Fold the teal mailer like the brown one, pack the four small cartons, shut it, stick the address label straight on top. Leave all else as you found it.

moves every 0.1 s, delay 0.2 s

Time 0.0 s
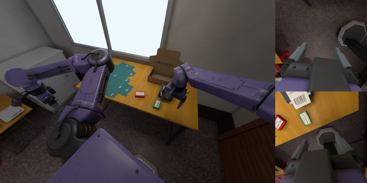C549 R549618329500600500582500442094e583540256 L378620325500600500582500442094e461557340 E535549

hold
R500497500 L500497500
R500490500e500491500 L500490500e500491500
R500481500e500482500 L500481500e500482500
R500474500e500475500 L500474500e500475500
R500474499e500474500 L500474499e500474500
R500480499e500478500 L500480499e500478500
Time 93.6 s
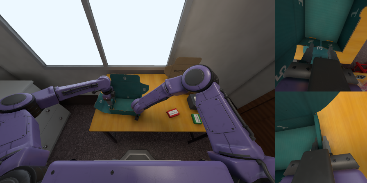C552 R506669348510584553599494491014e553558308 L448658349500600501491501400050e390579293 E500552

R503508503
R503511502500501497500
R503514502500501497506
R502517502500501497500
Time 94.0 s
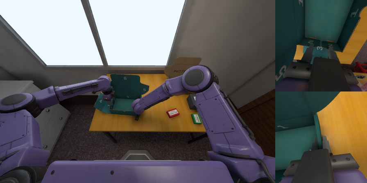C552 R506670348509584554600495492014e553559308 L448658349500600501491501400050e390579293 E500552

R502519502
R502520503
R502519504502501498500
R502517505506501497500
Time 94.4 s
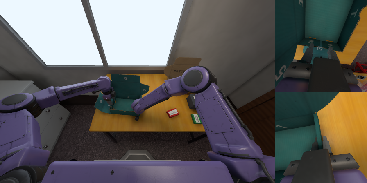C552 R506671348509584553600495492015e553560309 L448658350500600502491502400050e390579294 E500552

R502515507509500496500
R502513508511500496500e485513500
R502512508512500496500e485513500
R502511509513500496500e485513500
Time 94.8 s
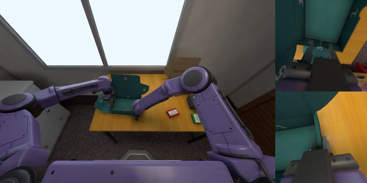C552 R506671349508583554600496492014e552560309 L448658350500600502491502400050e390579294 E500552

R502511508512500496500e485512500
Re485512500
hold
R502513506508500496500
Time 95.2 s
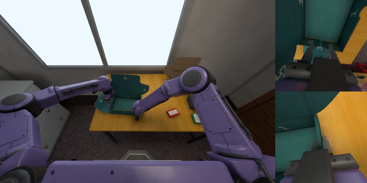C552 R506670349508580559600496491014e551560309 L448658350500600502491502400050e390579294 E500552

hold
hold
R501508505504500497510
R501503505501499498505 L498512500498500500500
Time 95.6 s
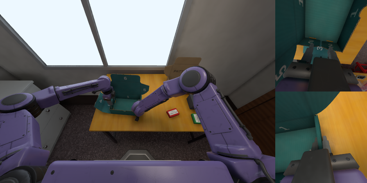C552 R506670350508579560600496491014e551560309 L448658350500600502491502400050e390579294 E500552

R501500504497500497500 L499512500496500500500
R502499503495500495500 L499511499495499500507
R502499502495501494500
R501500501496500494500
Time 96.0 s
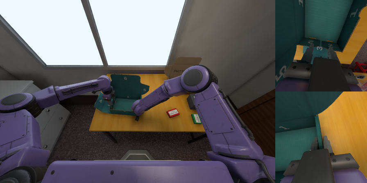C552 R507669349509582557600494492019e552558308 L448658349500600500491500400050e390579293 E500552

R501501500498500495500
R501501501499500496500 L498512500498500501500
hold
hold
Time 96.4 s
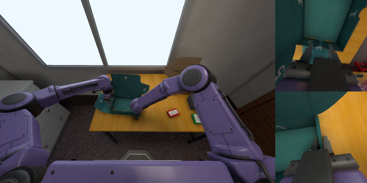C552 R507669348514583553599488492019e550557307 L448657348501600499492499400055e391578293 E500552

hold
R501502502500500500490
hold
hold
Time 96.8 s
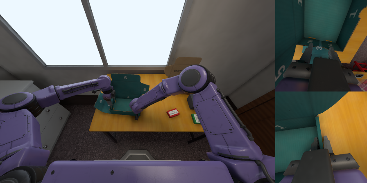C552 R507669348516583553599486492020e549558307 L448657348500600499492499400055e391578293 E500552

hold
hold
R502503502500501497493
hold
R502503502500501496504
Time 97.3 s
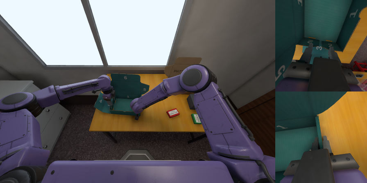C552 R507669348513583554599489493016e550557307 L448657349500600499492499400055e391578293 E500552

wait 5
R502506502
R502509502
R502513502e496512502
R502517502e495514502
R503520502
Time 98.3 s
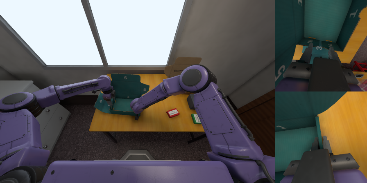C552 R507669349513583554599489492016e550558308 L448657349500600499492499400055e391578294 E500552

R503521502
R503521502
hold
R502518504502499496500
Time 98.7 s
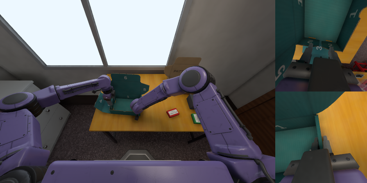C552 R507670349513583554599489492017e550559309 L448657349500600499492499400055e391579294 E500552

R502516505505499496500
R502515507508498496500
R502514508511498495500
R502512508513498495500
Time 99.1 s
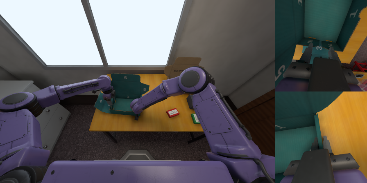C552 R507671349513583554599489492017e550560309 L448657349500600499492499400055e391579294 E500552

R502512509513498495500
R502512508512498495500
R502512507
hold
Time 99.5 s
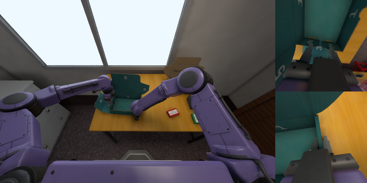C552 R507670350513580558599490492017e548560308 L448657349500600499492499400055e391578294 E500552

hold
R501511505505499498507 L498503500498500500495
R500510503502499501500 L496493500498500500492
R499509502499500505500 L488483500498500500500
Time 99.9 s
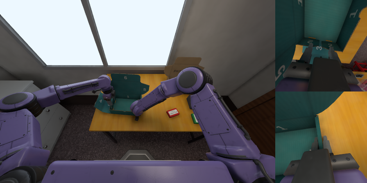C552 R507670350513579560599490492017e548559308 L448657349500600499492499400055e391578294 E500552

R498508501497500508504 L479476500498499500484
R498508500497500507500 L469479502498494499500
R498508500497499506500 L462487506496488497484e483496484
R499508501498499503506 L457494509494477495500e485501485
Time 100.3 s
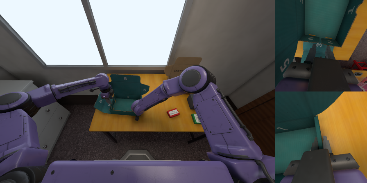C552 R507670349509582557599495491016e551558307 L445652347500600497492497400031e389575291 E500552

L456498511491468493485
L455500510490462492500
L456502509489459491500
L457507507489458491500
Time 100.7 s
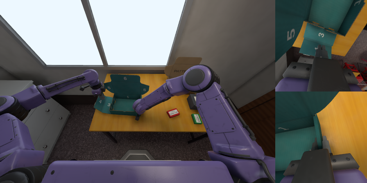C552 R506670348505584554600500492014e554558308 L431649349506599492514491401000e383575286 E500552

L461513505489459492500
L473525503489459492500e495514492
L488535502490459492500e498516497
L504541501490459491500e500517499
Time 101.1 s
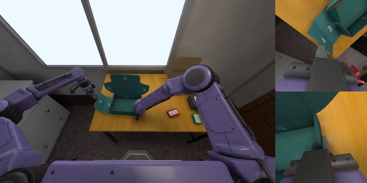C552 R506670348505584554600500492014e554558308 L418649351520597487552478418000e381575282 E500552

L514540501490459491500e501515500
L519535500490461492500e500514498
L518527500491465493500e498511495
L512516500494476495500
